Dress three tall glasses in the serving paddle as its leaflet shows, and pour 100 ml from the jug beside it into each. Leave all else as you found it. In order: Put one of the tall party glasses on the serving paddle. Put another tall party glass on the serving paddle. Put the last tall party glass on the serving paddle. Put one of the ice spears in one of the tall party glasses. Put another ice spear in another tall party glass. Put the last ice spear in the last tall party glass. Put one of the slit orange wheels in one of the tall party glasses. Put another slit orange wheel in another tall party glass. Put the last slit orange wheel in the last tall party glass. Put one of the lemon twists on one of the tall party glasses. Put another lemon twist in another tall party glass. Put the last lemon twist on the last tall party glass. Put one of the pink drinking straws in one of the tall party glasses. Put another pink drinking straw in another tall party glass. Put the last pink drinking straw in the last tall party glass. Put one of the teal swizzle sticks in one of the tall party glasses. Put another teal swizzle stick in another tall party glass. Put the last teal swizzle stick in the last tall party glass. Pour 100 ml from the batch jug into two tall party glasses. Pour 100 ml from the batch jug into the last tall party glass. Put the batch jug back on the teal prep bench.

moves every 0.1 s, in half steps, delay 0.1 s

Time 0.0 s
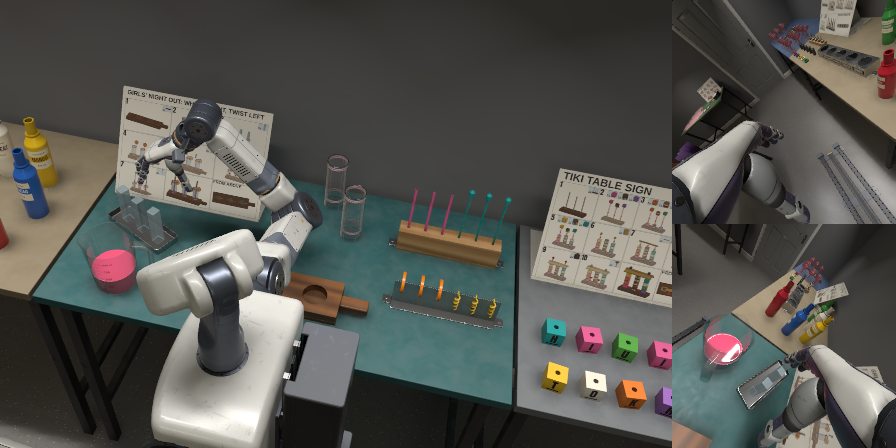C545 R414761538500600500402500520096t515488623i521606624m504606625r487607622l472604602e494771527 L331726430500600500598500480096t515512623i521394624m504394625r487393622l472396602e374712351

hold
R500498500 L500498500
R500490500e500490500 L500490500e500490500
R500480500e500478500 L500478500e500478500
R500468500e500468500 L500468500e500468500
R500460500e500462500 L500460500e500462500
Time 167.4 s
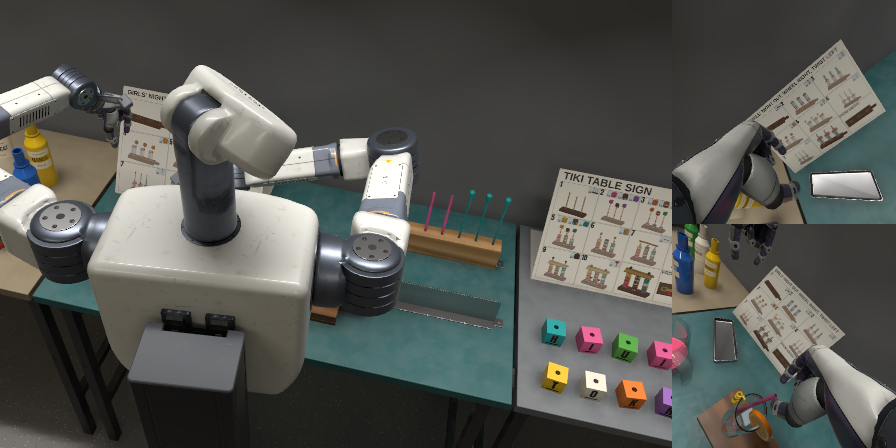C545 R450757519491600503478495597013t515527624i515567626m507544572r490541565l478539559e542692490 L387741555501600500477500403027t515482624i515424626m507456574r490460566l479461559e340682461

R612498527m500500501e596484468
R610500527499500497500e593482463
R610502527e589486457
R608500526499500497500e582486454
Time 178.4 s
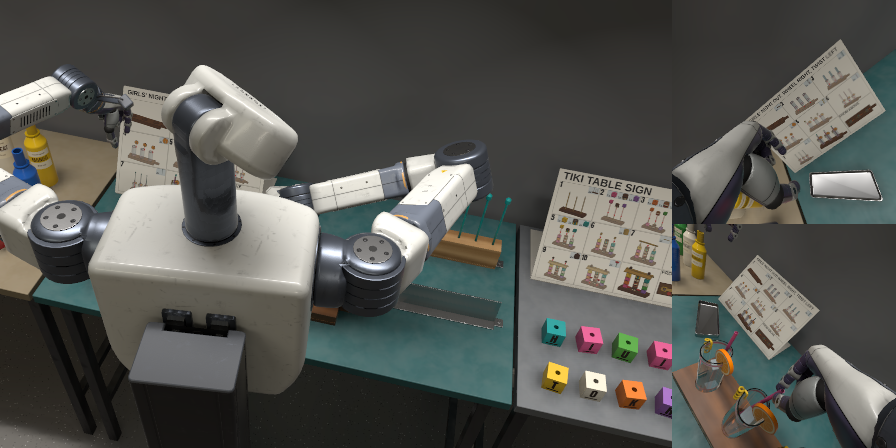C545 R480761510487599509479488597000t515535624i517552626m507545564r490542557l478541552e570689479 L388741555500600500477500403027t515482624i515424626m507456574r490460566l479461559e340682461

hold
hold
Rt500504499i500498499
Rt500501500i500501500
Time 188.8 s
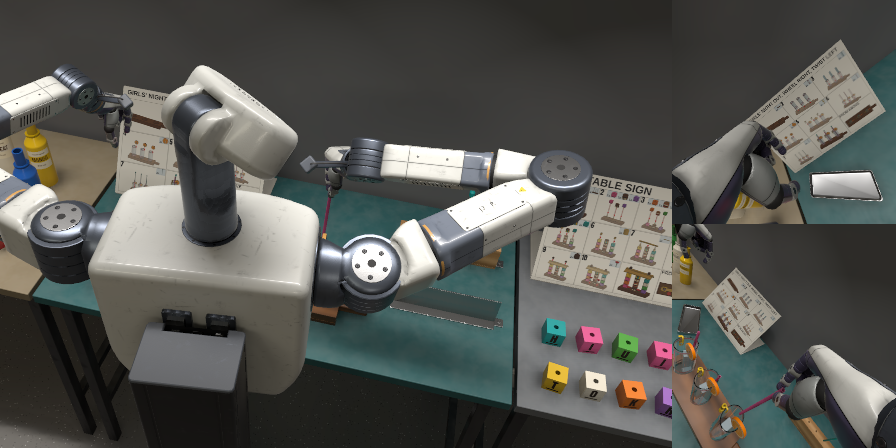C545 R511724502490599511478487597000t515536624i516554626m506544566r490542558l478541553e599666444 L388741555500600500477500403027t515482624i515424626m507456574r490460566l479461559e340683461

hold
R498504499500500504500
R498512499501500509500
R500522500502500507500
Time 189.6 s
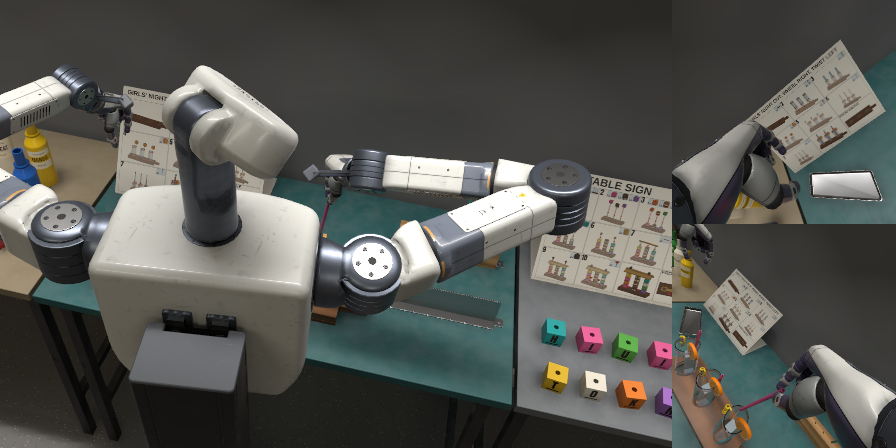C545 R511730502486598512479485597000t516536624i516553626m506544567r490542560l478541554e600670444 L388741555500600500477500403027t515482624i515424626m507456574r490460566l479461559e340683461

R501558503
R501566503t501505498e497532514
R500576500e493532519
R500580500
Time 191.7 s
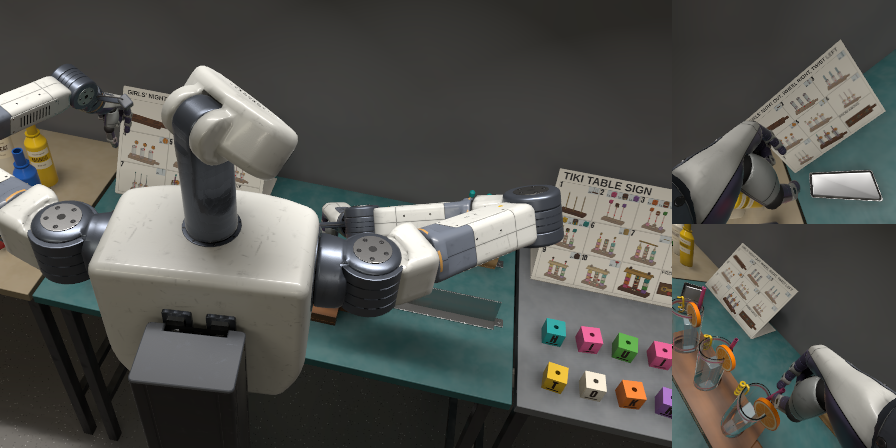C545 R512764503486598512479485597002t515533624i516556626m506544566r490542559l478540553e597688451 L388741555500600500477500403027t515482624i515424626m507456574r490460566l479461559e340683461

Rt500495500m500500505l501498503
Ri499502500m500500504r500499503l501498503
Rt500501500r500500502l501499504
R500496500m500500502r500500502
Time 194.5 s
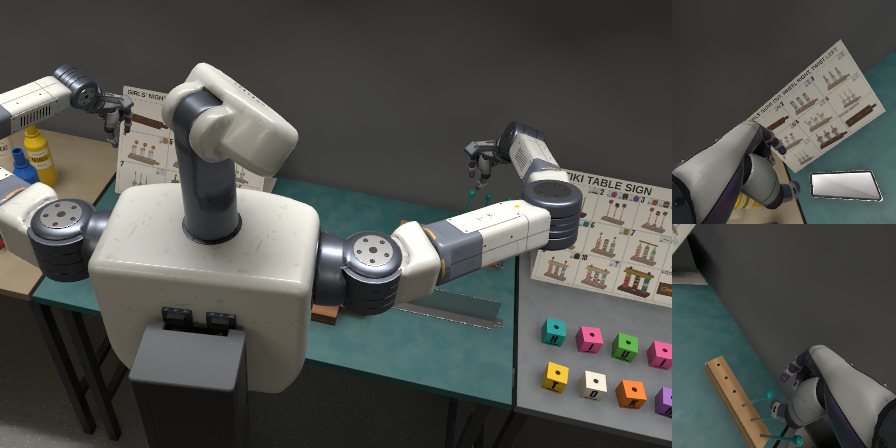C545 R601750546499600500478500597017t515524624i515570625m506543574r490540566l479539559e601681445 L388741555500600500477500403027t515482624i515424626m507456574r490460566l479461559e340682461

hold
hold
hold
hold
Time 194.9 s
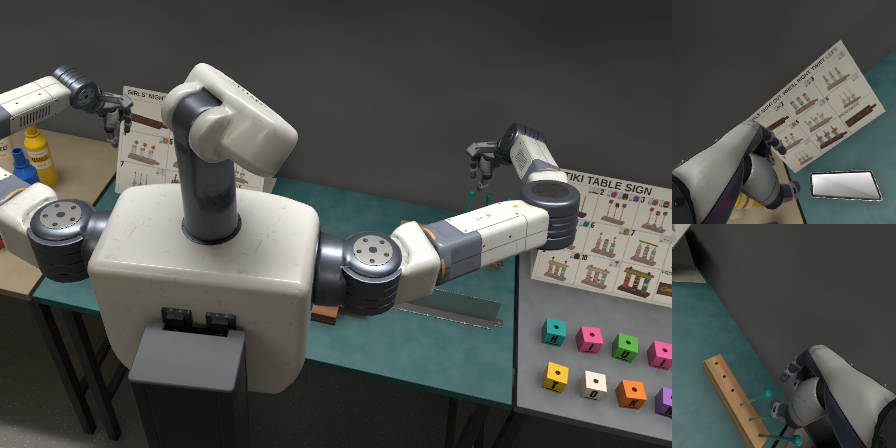C545 R601751547500600500478500597017t515524624i515570625m506543574r490540566l479539559e600681446 L388741555500600500477500403027t515482624i515424626m507456574r490460566l479461559e340682461

hold
R500514500
R500526500
R497536501
R497538501
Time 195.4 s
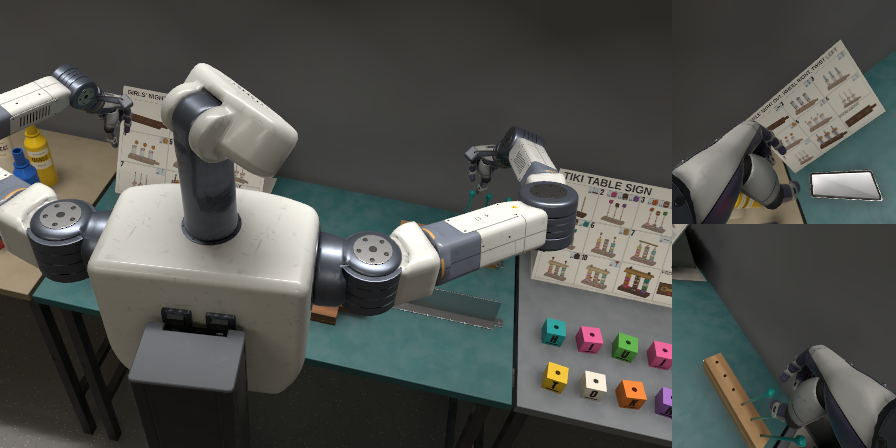C545 R601753547500600500478500597017t515524624i515570625m506543574r490540566l479539559e600682446 L388741555500600500477500403027t515482624i515424626m507456574r490460566l479461559e340682461

R499534502
R500528500
R499516502
hold
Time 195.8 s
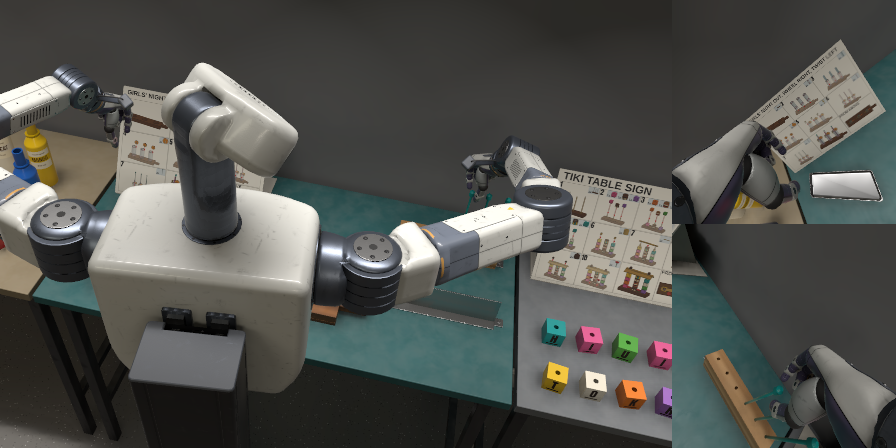C545 R601761547500600500478500597017t515524624i515570625m506543574r490540566l479539559e599685447 L388741555500600500477500403027t515482624i515424626m507456574r490460566l479461559e340682461

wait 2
Rt500505500i500495500
hold
Ri500495500
Rt499504500i500495500
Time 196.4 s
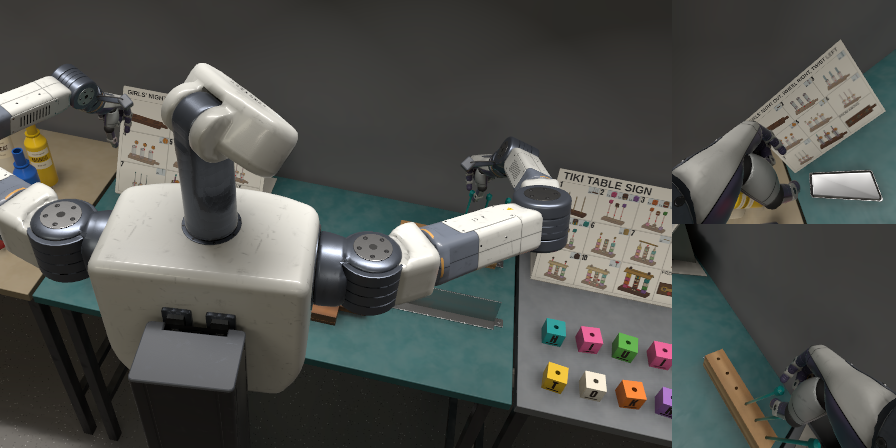C545 R601761547500600500478500597012t516528624i515567626m506543574r490540566l479539559e599686448 L388741555500600500477500403027t515482624i515424626m507456574r490460566l479461559e340682461

Rt499504500i500495500
Ri500494500
Rt500504500i500494500
Rt500504500i501494500
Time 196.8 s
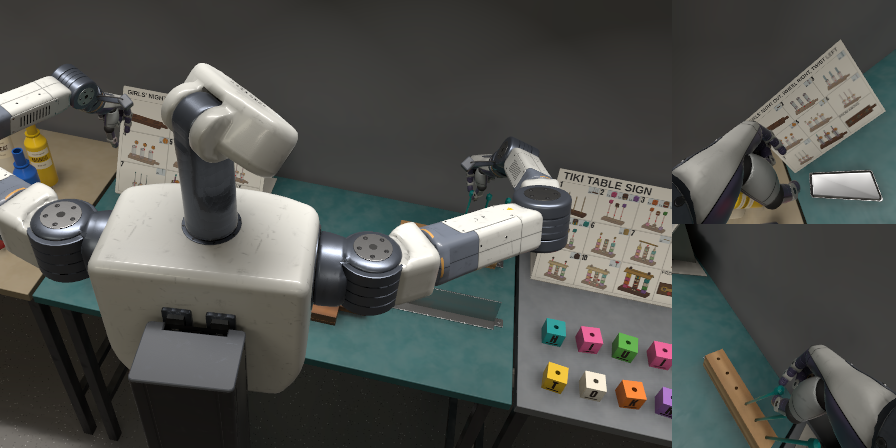C545 R601761547500600500478500597005t515532624i515561626m506543574r490540566l479539559e599686448 L388741555500600500477500403027t515482624i515424626m507456574r490460566l479461559e340682461

Rt500501499i500498499
Rt501505498i501494498m500500499r500500499l500500499
Rt501508497i501493497m500500497r500500497l500500497
Rt501508498
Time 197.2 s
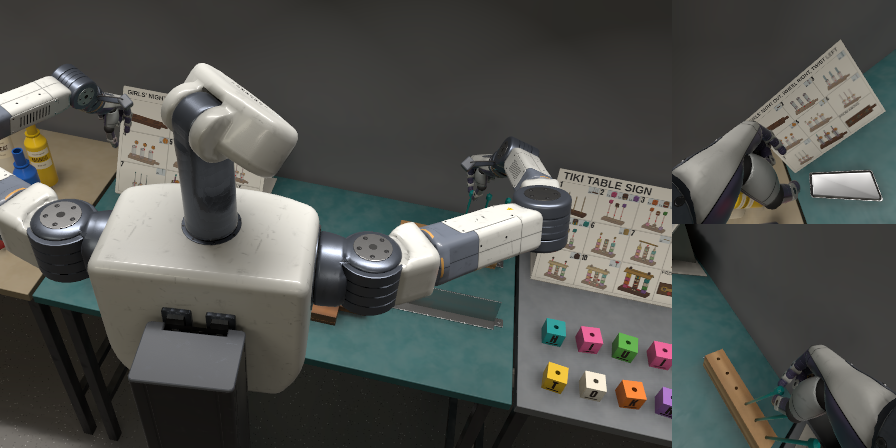C545 R601761547500600500478500597003t515532624i516558626m506543574r490540566l479539559e599686448 L388741555500600500477500403027t515482624i515424626m507456574r490460566l479461559e340682461

R500488500m500500497r500500497l501501497
R500464500m500500497r500500497l501501498e505480493
R500438500m500500497l501501498e508468490
R498418499i501493498m500500497r500500497l500500498e508464486
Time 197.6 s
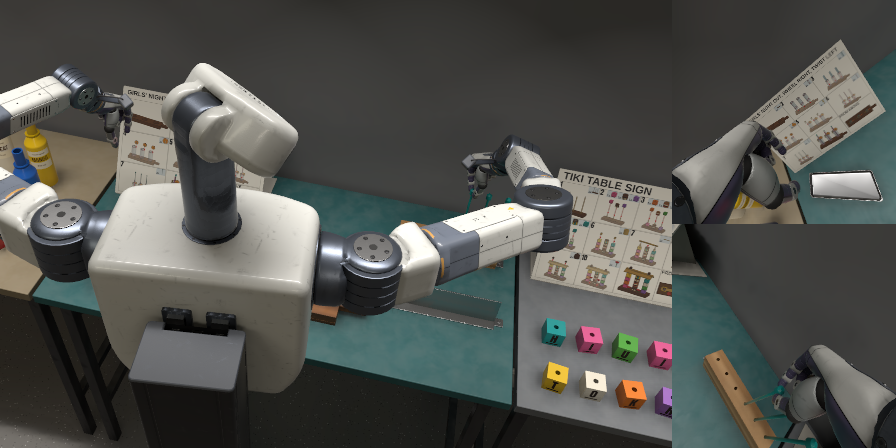C545 R601758547500600500478500598002t515533624i516558625m506544570r490540562l479540555e599684447 L388741555500600500477500403027t515482624i515424626m507456574r490460566l479461559e340682461

R496408499e507462488
R490404498m500500497r500501498l500501498e506464483
R467420496e505466487
R432446493498500499500e503468486
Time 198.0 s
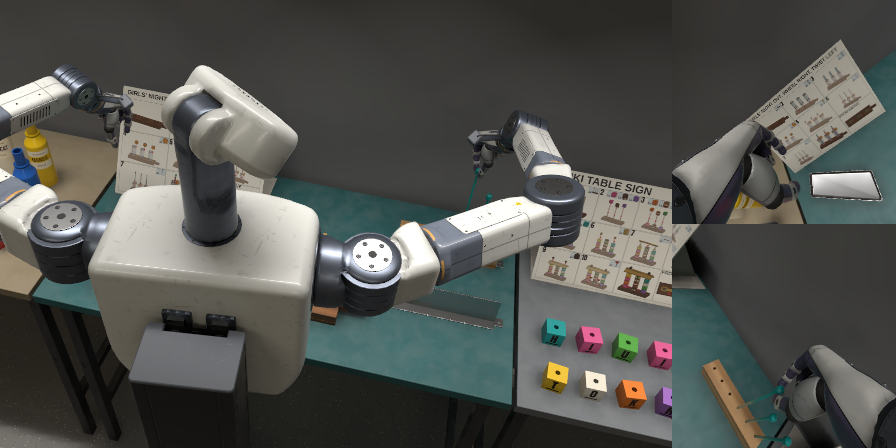C545 R600741547500600500478499598002t515533624i516558625m507544567r490541559l479540553e601677444 L388741555500600500477500403027t515482624i515424626m507456574r490460566l479461559e340683461

R402470488m500501498r499501499
R387480487
R385486488498500499500
R385488488e490476515
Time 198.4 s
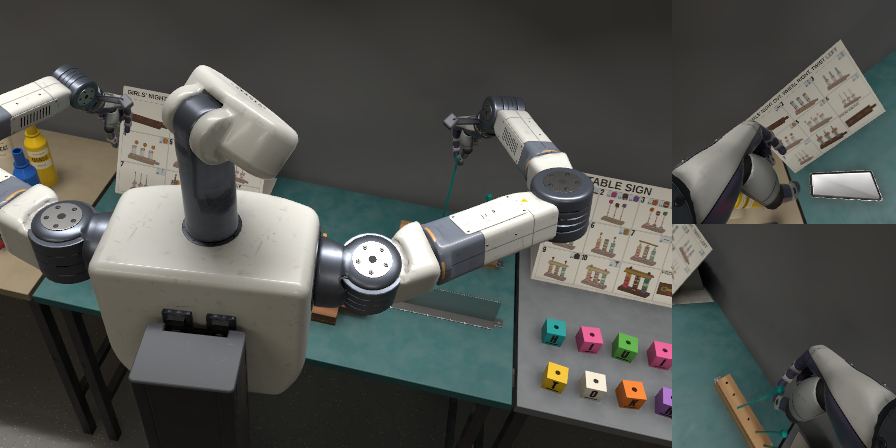C545 R586733545500600500478500598003t515533624i516558625m507544565r490542558l479541552e601672442 L388741555500600500477500403027t515482624i515424626m507456574r490460566l479461559e340683461

R385486488498498499500e486472520
R385486486e481470527
R385486486498500499500e476474534
R385486488
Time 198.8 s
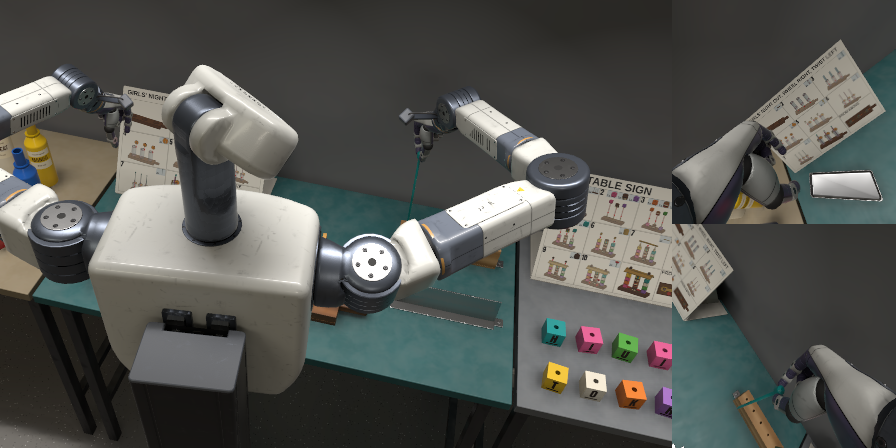C545 R560730543501600499477501597003t515533624i516558625m507545564r490542558l479541552e599666445 L388741555500600500477500403027t515482624i515424626m507456574r490460566l479461559e340683461

R385486488498500499500
R385486488
R385486488499500497500e457470550
R385486488e450468554
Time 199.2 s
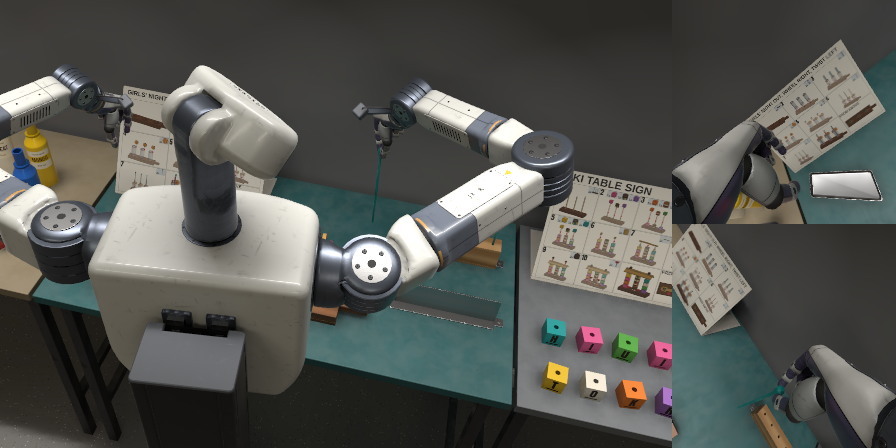C545 R537727540502600498477502597003t515533624i516558625m507545564r490542558l479541552e593662454 L388741555500600500477500403027t515482624i515424626m507456574r490460566l479461559e340683461

R385486488e446468552
R385486486498500499500e439474554
R385484486e433474554
R385486486498500499500e426474553
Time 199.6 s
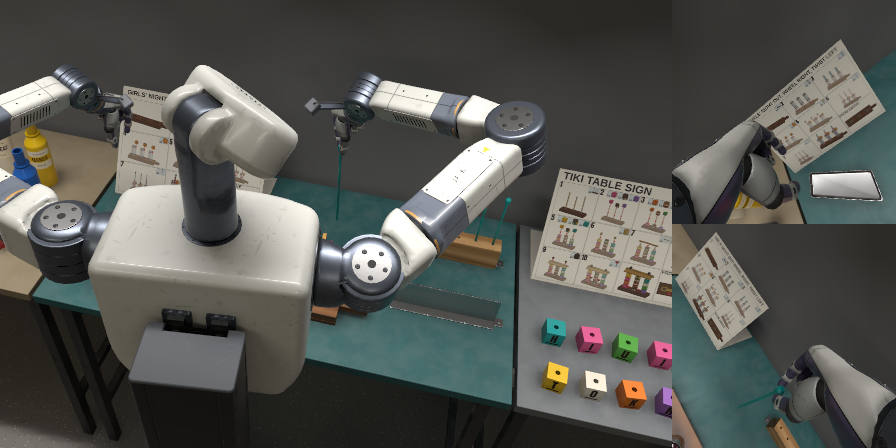C545 R514724537503600497478503597003t515533624i516558625m507545564r490542558l479541552e582656465 L388741555500600500477500403027t515482624i515424626m507456574r490460566l479461559e340683461

R385486488e421476551
R385486488e415478549
R385486486499500497500
R385486486
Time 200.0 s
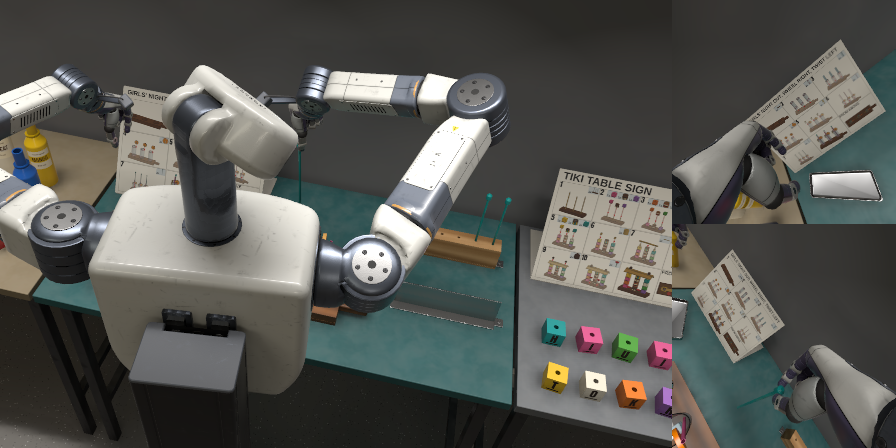C545 R491721535504600497478504597003t515533624i516558625m507545564r490542558l479541552e566651475 L388741555500600500477500403027t515482624i515424626m507456574r490460566l479461559e340683461

R385488486
R387486489e403486530
R387484489498500499500e399486524
R387484487e397490519
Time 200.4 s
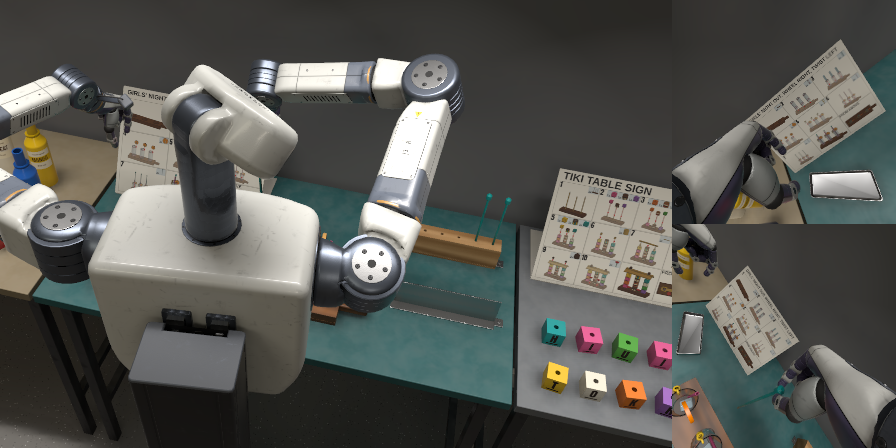C545 R468718532505600496478505597003t515533624i516558625m507545564r490542558l479541552e547648483 L388741555500600500477500403027t515482624i515424626m507456574r490460566l479461559e340683461

R398488481e408496512
R417492471
R443496459
R466500449
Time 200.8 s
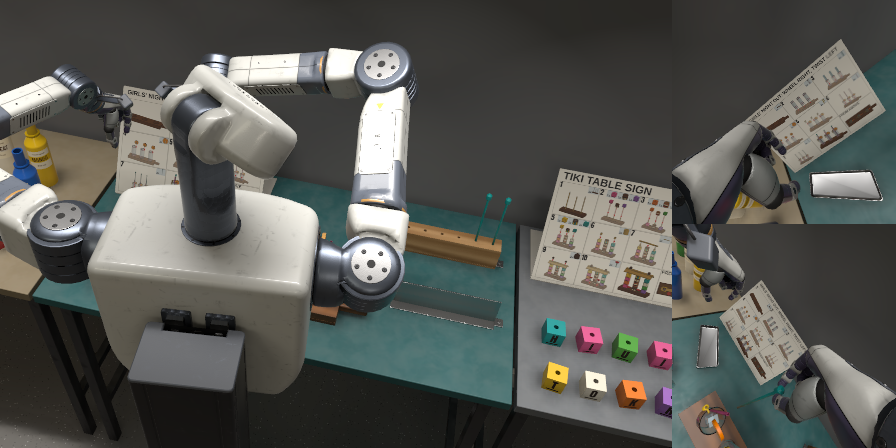C545 R447716528506600495478506597003t515533624i516558625m507545564r490542558l479541552e529647485 L387741555500600500477500403027t515482624i515424626m507456574r490460566l479461559e340683461

R482504446
R488506448
R490504458e489486494
R492502471
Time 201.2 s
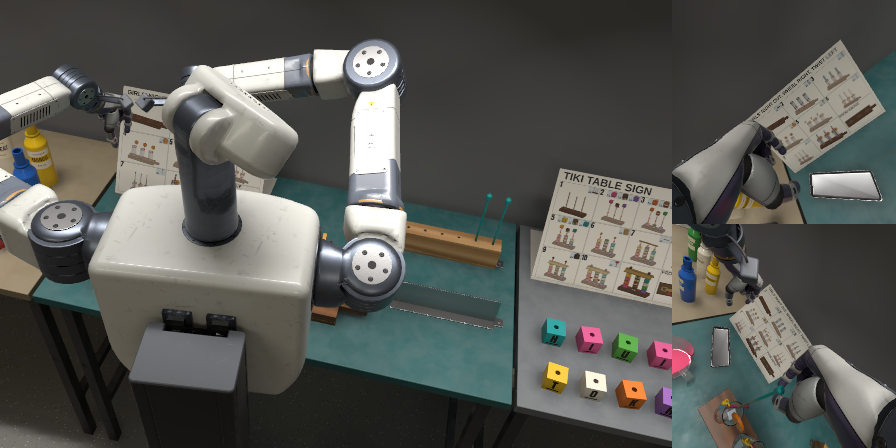C545 R442716519505600495478506597003t515533624i516558625m507545564r490542558l479541552e525645485 L388741555500600500477500403027t515482624i515424626m507456574r490460566l479461559e340683461

R496500483
hold
hold
R502500501
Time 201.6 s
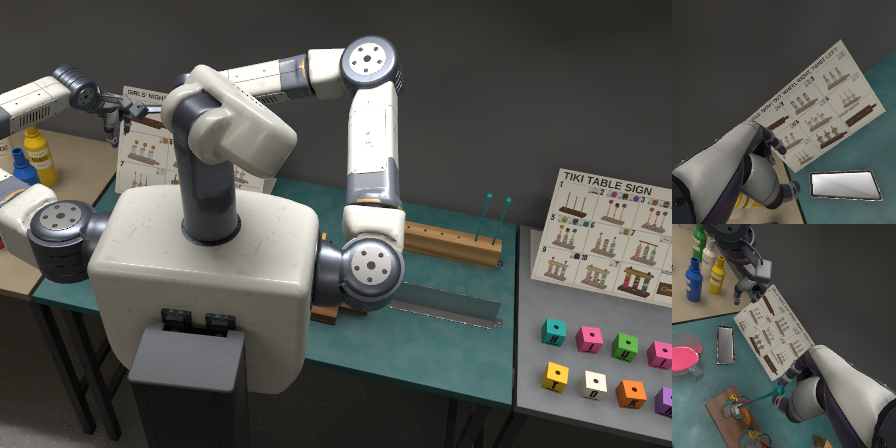C545 R441717514505600495478506597003t515533624i516558625m507545564r490542558l479541552e524643484 L387741555500600500477500403027t515482624i515424626m507456574r490460566l479461559e340683461

hold
hold
hold
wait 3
R499506497
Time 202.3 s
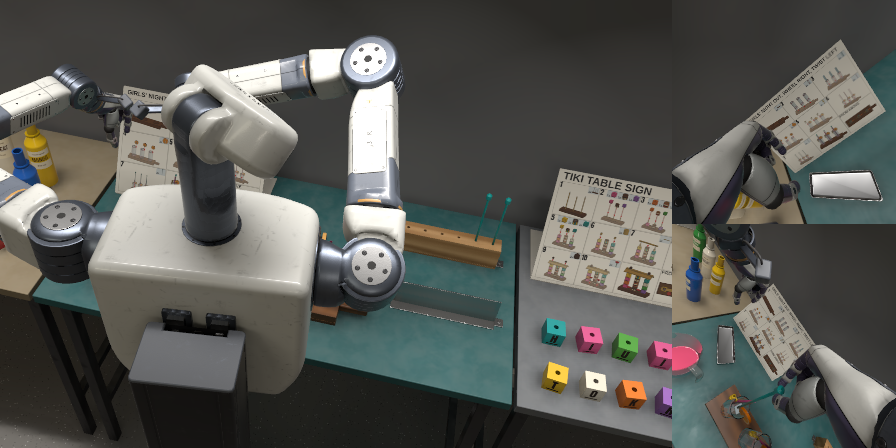C545 R441717514505600495478506597003t515533624i516558625m507545564r490542558l479541552e524643484 L388741555500600500477500403027t515482624i515424626m507456574r490460566l479461559e340683461

R498514495
R498526495
R500532496
R498538493e495530513
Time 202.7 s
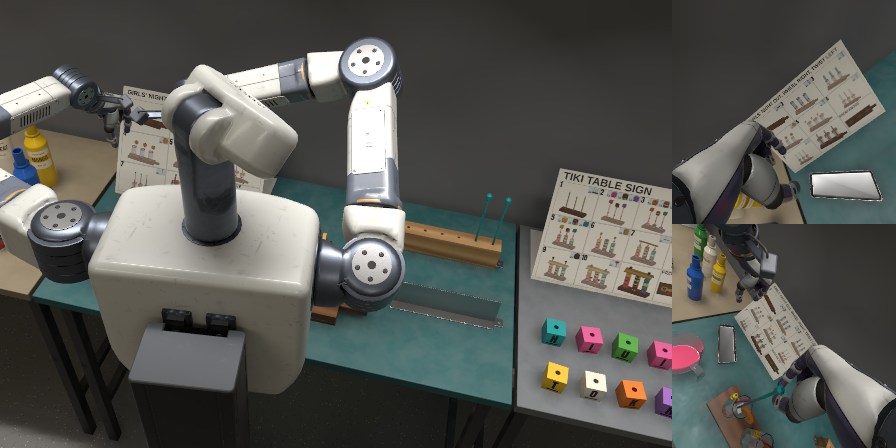C545 R440720513505600495478506597003t515533624i516558625m507545564r490542558l479541552e523645484 L388741555500600500477500403027t515482624i515424626m507456574r490460566l479461559e340683461

R498542493e497544518
R498550493e497548518
R500556496e497554518
R500566496e502574522
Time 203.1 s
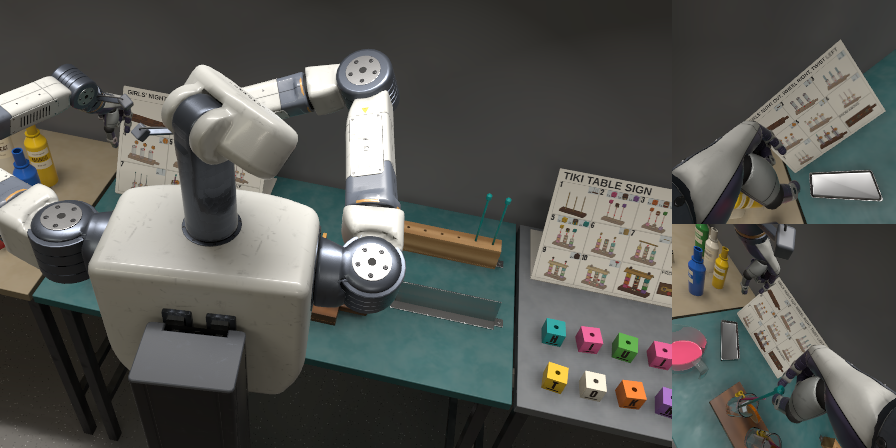C545 R440729512505600495478506597003t515533624i516558625m507545564r490542558l479541552e523652487 L388741555500600500477500403027t515482624i515424626m507456574r490460566l479461559e340683461

R499576497e506590524
R500582500e504588519
R499580502e499586513
R500572500e497576507
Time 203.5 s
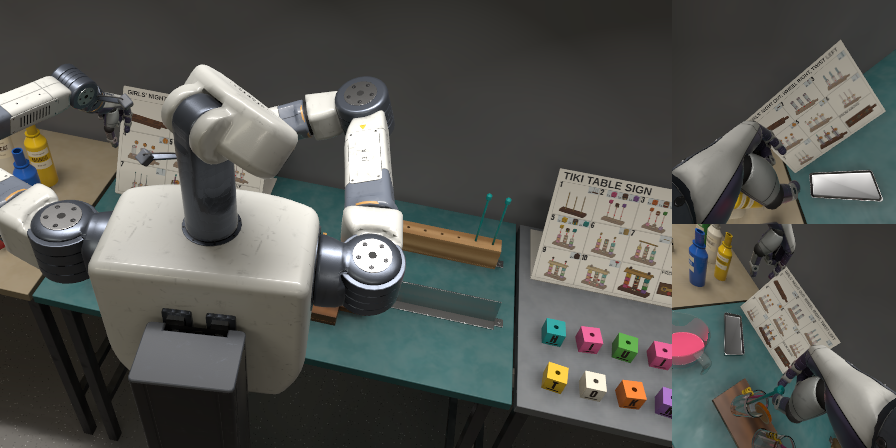C545 R440744511505600495478506597003t515533624i516558625m507545564r490542558l479541552e523668492 L388741555500600500477500403027t515482624i515424626m507456574r490460566l479461559e340683461

R500560500e500568504
R500544500e504554501
R500530500e504542500
R500516500
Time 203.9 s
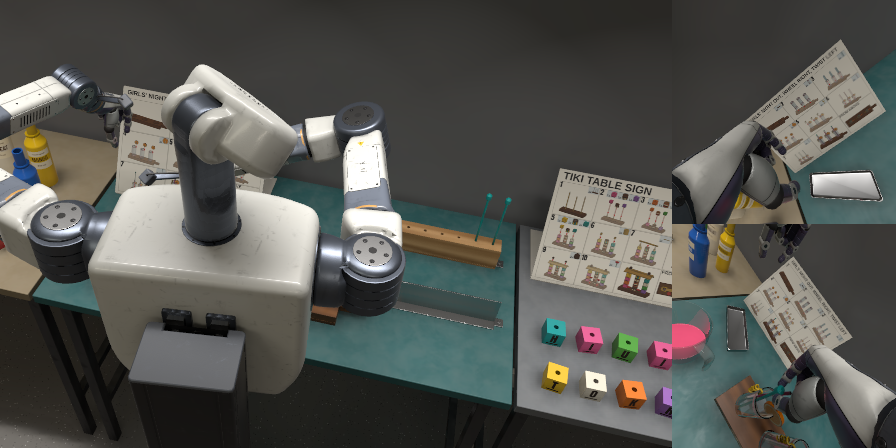C545 R440756511505600495478506597003t515533624i516558625m507545564r490542558l479541552e523682493 L388741555500600500477500403027t515482624i515424626m507456574r490460566l479461559e340683461

hold
hold
hold
Rt501505499i501495499
Rt500502500i500498500
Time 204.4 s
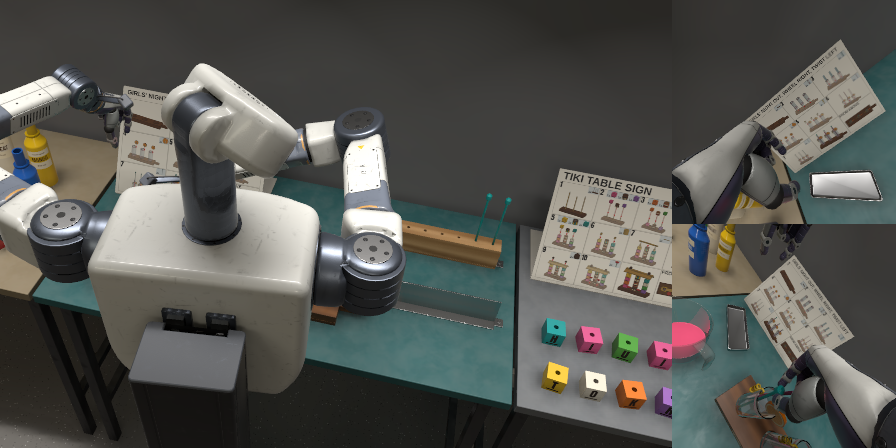C545 R440757511505600495478506597003t515533624i516558625m507545564r490542558l479541552e524685493 L388741555500600500477500403027t515482624i515424626m507456574r490460566l479461559e340682461

Rt500499500i500501500
Rt500497500i500503500
Rt500495499i499505499
Rt500490500i499511499m500500502r500500502l500499503
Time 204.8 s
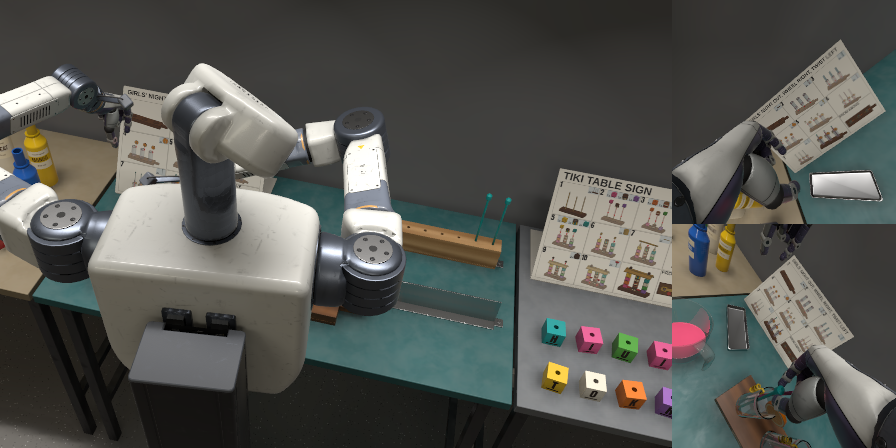C545 R440757511505600495478506597005t515532624i516559626m507545564r490542558l479541552e524685493 L388741555500600500477500403027t515482624i515424626m507456574r490460566l479461559e340682461

Rt500494500i499509500m500497505l500499504
Rm500499504r500498506l500499503
R500496500r500499505
R502476501m500500502r500499505l500500502
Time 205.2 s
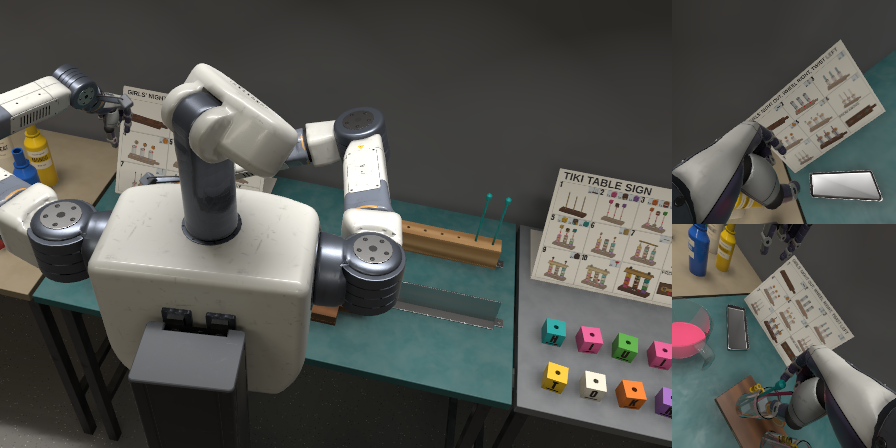C545 R440757511505600495478506597017t515524624i515569625m507543568r490542560l478540555e524685493 L388741555500600500477500403027t515482624i515424626m507456574r490460566l479461559e340682461

R510458502m500500502r500500502
R540454509m500500502r500500502
R576466514m500500502l501500502
R604482520m500500502e603478488
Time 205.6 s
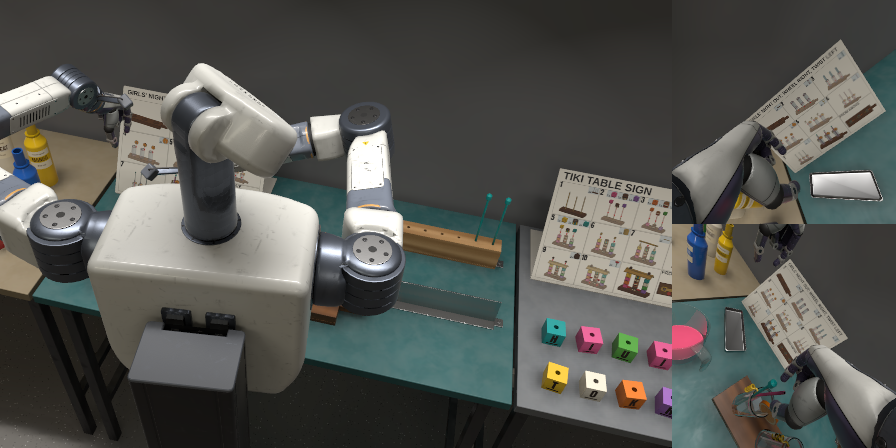C545 R443750512505600495478506597017t515524624i515570626m507543570r490540565l478540557e528681493 L387741555501600500477500403027t515482624i515424626m507456574r490460566l479461559e340682461

R614494522502500501500m500500502e606482480
R616500522m499500502l500499501e609488473
R612500521e612490465
R612500521499500502500m500501502e608496458
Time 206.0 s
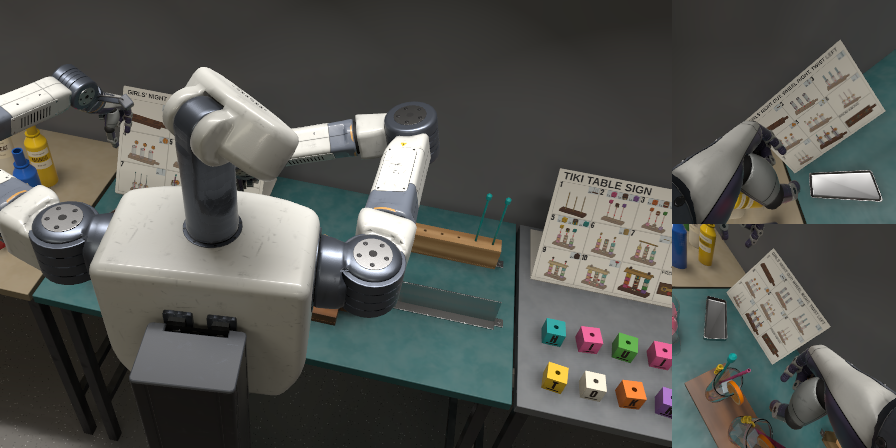C545 R464748516505600496478505597017t515524624i515570626m507543573r490540566l479539559e549678489 L388741555500600500477500403027t515482624i515424626m507456574r490460566l479461559e340683461

R613502519e602494451
R614502522
R614502522502500501500
R614500522
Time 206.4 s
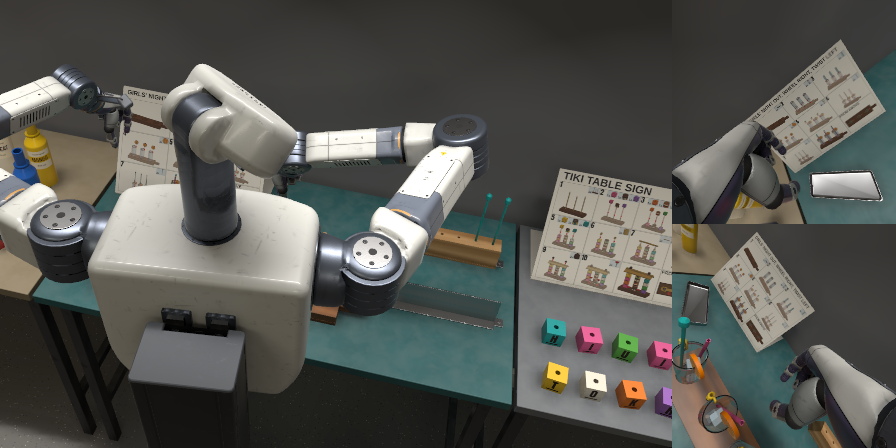C545 R487748520504600496478505597017t515524624i515570626m507544574r490540566l478539560e570676479 L388741555500600500477500403027t515482624i515424626m507456574r490460566l479461559e340682461

R616500522e579494432
R614500522e574492430
R612500521e565494430
R614500522502500501500e556498431
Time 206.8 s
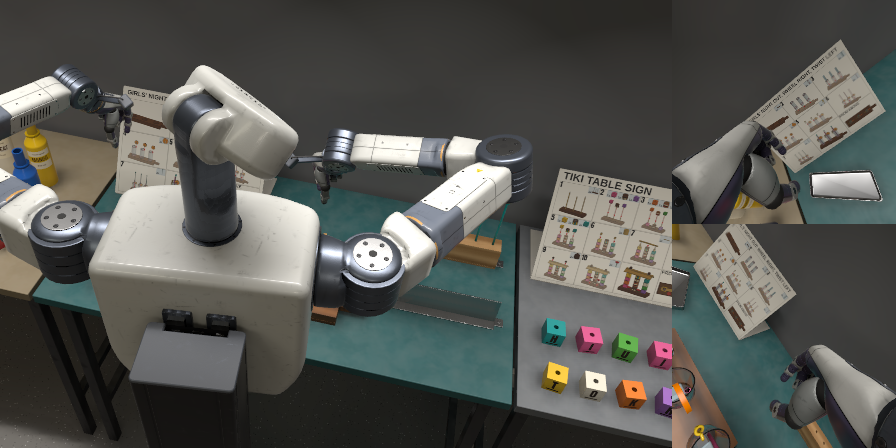C545 R510748525503600497478504597017t515524624i515570626m507544574r490540566l478539560e586676466 L388741555500600500477500403027t515482624i515424626m507456574r490460566l479461559e340683461

R616500522e552500430
R616500522e544502435
R614500522501500503500e535500443
R612500521
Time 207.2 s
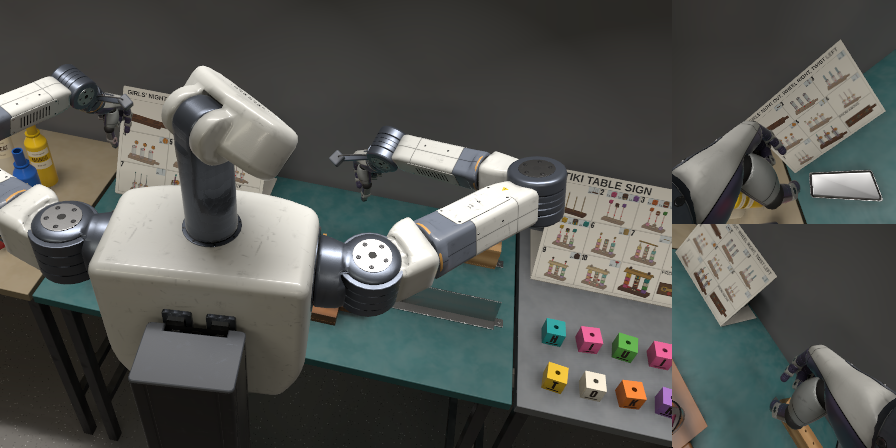C545 R530748529503600498477503597017t515524624i515570626m507544574r490540566l478539560e596676452 L388741555500600500477500403027t515482624i515424626m507456574r490460566l479461559e340683461

R614500522
R614500522
R614500522
R616500522502500501500
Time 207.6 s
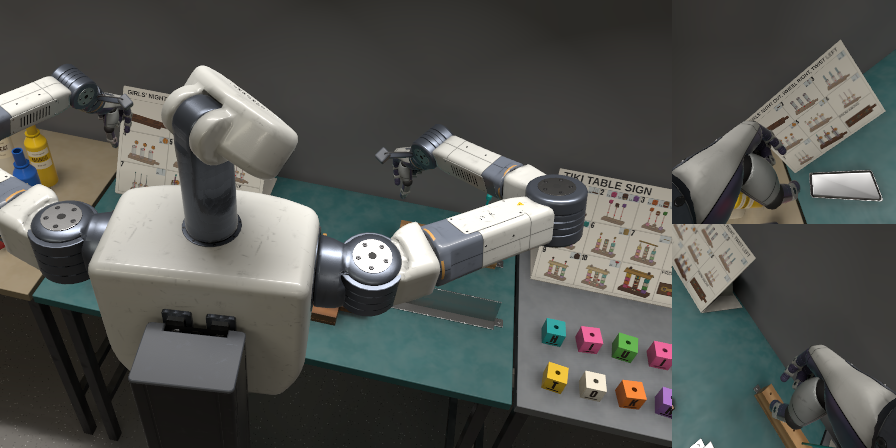C545 R556748534502600498477502597017t515524624i515570626m507544574r490540566l478539560e602677442 L388741555500600500477500403027t515482624i515424626m507456574r490460566l479461559e340683461

R614500522e508502479
R612500521502500501500
R614500522
R614502522
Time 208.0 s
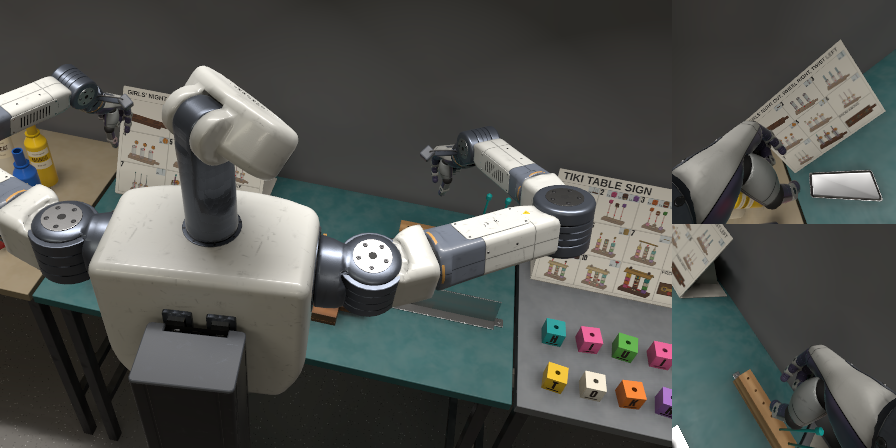C545 R579748538501600499478501597017t515524624i515570626m507544574r490540566l478539560e603678438 L388741555500600500477500403027t515482624i515424626m507456574r490460566l479461559e340683461

R613500524502500501500
R607500521
R600502519e488514525
R570510514e487510527
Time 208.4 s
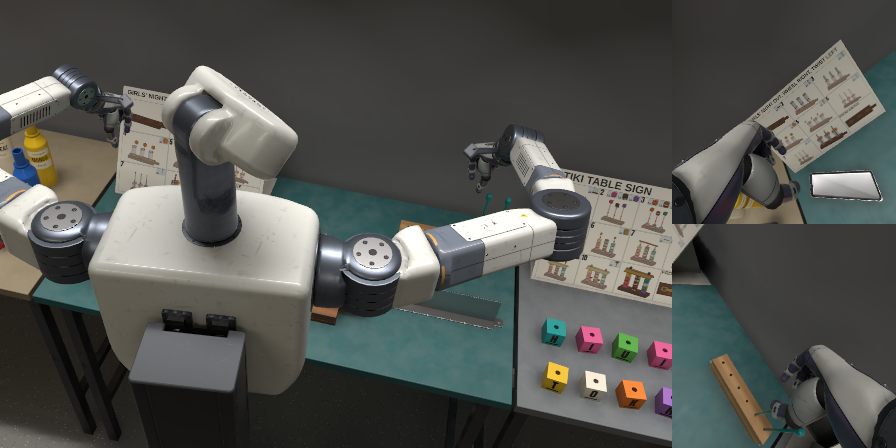C545 R602748542500600500478500598017t515524624i515570626m507544574r490540566l478539560e603682440 L388741555500600500477500403027t515482624i515424626m507456574r490460566l479461559e340683461

R540516509
R514516503
R504506501500500500500
R500500500
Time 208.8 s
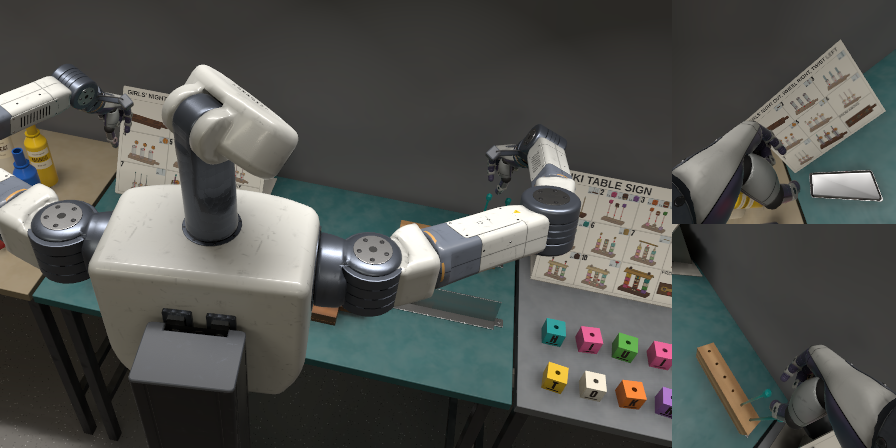C545 R612751544500600500478500597017t515524624i515570626m507544574r490540566l478539560e601684445 L388741555500600500477500403027t515482624i515424626m507456574r490460566l479461559e340683461

hold
hold
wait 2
R499514502
R499528502
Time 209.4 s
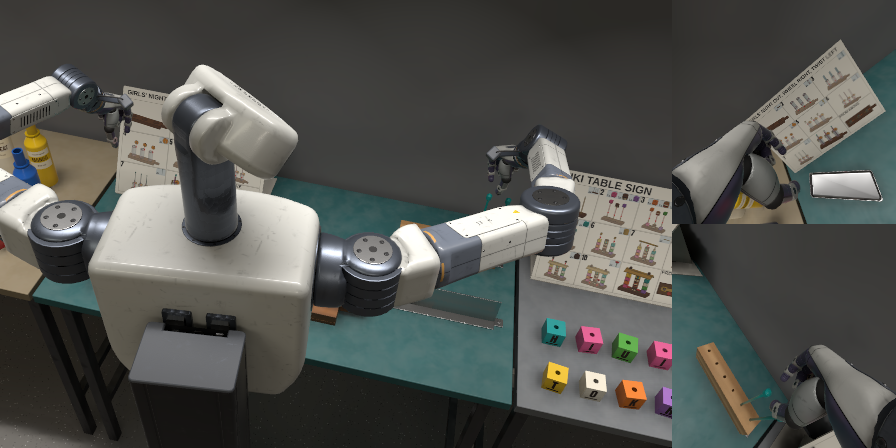C545 R612751544500600500478500597017t515524624i515570626m507544574r490540566l478539560e601684445 L388741555500600500477500403027t515482624i515424626m507456574r490460566l479461559e340683461

R497538501
R499538502
R499534502
R499526502
